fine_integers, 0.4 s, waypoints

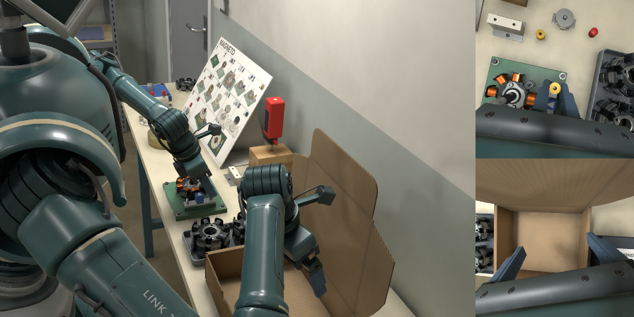R 417 -178 149, 36 10 -93, 26 -97 0, 110. L 385 230 61, 43 0 -90, 0 -100 0, 19. Base. Camera 95 -741 720, 30 82 -49, 94 -33 3
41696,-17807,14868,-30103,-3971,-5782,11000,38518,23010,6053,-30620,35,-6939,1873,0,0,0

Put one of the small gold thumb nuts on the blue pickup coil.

41699,-17811,14861,-30106,-3971,-5780,11000,38513,23015,4998,-30616,29,-6930,913,8,-2,-3
